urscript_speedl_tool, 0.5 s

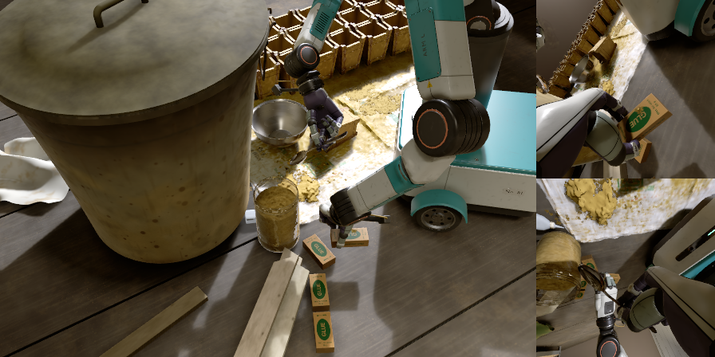R 86 943 1004, -8 17 -98, 62 78 9, 0, tips 15 41 121, 23 54 121, 6 55 122, -8 29 64, -17 31 56. L 125 1120 860, -12 98 -13, 3 -13 -99, 36, tips 15 -19 122, 24 -71 123, 6 -71 122, -8 -28 65, -16 -31 57. Camera 1204, -3 72 69, 100 4 0

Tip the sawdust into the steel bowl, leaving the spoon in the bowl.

speedl(in_tool([0.029, 0.158, -0.090, -0.46, 0.29, -0.44]), a=5) # right
rq_move(255) # right
set_thumb([0.000, 0.000, 0.000]) # right
set_index([0.000, 0.000, 0.000]) # right
set_middle([0.000, 0.000, 0.000]) # right
set_ring([0.000, 0.000, 0.000]) # right
set_little([0.000, 0.000, 0.000]) # right
speedl(in_tool([-0.054, -0.194, 0.001, -0.13, -0.01, 0.09]), a=5) # left
rq_move(195) # left
set_thumb([0.000, 0.000, 0.000]) # left
set_index([0.000, 0.000, 0.000]) # left
set_middle([0.000, 0.000, 0.000]) # left
set_ring([0.000, 0.000, 0.000]) # left
set_little([0.000, 0.000, 0.000]) # left
